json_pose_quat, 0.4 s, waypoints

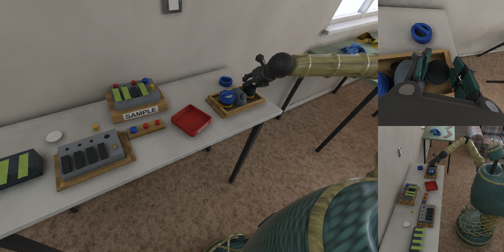R 685 -367 90, 62 -27 -74, -41 -91 -1, 52. Base. Camera 189 288 568, 58 -37 -73, -49 -87 5
{"arm": {"position": [0.685, -0.367, 0.090], "rotation": [0.071, 0.911, -0.196, 0.355], "gripper": 0.052}, "base": [0.000, 0.000, 0.000]}

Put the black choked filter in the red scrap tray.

{"arm": {"position": [0.685, -0.366, 0.102], "gripper": 0.049}}
